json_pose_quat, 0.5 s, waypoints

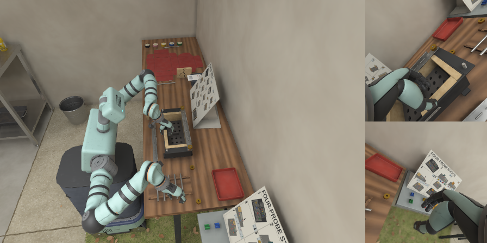R 459 -449 1080, 0 0 -100, 88 -48 0, 32, tips 13 17 105, 20 62 105, 5 62 105. L 446 -9 1012, -16 0 -99, -99 0 16, 28, tips 12 -19 105, 20 -60 105, 6 -60 105. Base. Camera 431 -904 2026, 9 69 -72, 99 -13 0
{"right": {"position": [0.459, -0.449, 1.080], "rotation": [0.001, -0.859, -0.512, 0.001], "gripper": 0.032, "thumb": [0.013, 0.017, 0.105], "index": [0.020, 0.062, 0.105], "middle": [0.005, 0.062, 0.105]}, "left": {"position": [0.446, -0.009, 1.012], "rotation": [0.058, 0.704, -0.705, -0.057], "gripper": 0.028, "thumb": [0.012, -0.019, 0.105], "index": [0.020, -0.060, 0.105], "middle": [0.006, -0.060, 0.105]}, "base": [0.000, 0.000, 0.000]}

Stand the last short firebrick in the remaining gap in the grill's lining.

{"right": {"position": [0.459, -0.448, 1.081], "gripper": 0.033}, "left": {"position": [0.446, -0.008, 1.012], "index": [0.020, -0.059, 0.105]}, "base": [-0.009, -0.032, 0.125]}
